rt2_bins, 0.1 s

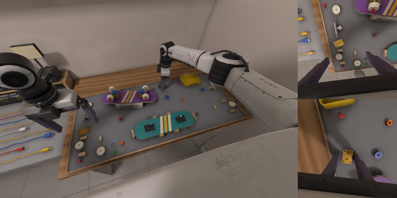R 627 -258 821, 0 0 -100, -95 31 0, 50. L 400 200 948, 0 0 -100, 0 -100 0, 128. Base. Camera 142 -21 1348, 59 -17 -79, -28 -96 0

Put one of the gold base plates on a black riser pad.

0 128 128 128 128 128 128 204 128 128 128 128 128 128 0 128 128 128
